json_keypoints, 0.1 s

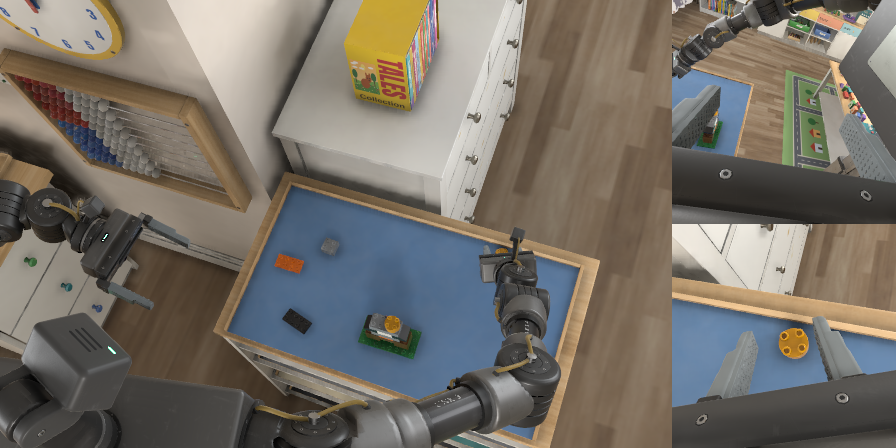R 627 -487 68, 67 14 -73, 20 -98 -1, 52. L 348 56 527, -27 -92 -29, -96 24 11, 110. Camera -5 -452 1615, 38 20 -90, 16 -98 -15
{"right": {"points": [546.4, -504.1, 155.9, 619.4, -452.1, 68.4, 633.6, -522.4, 67.9]}, "left": {"points": [379.7, 166.7, 561.4, 285.1, 72.1, 534.6, 410.3, 40.4, 519.8]}}

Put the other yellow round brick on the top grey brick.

{"right": {"points": [549.2, -505.5, 151.6, 623.4, -455.8, 63.9, 636.5, -526.2, 64.3]}, "left": {"points": [379.5, 166.8, 561.3, 284.8, 72.3, 534.6, 409.9, 40.4, 519.9]}}
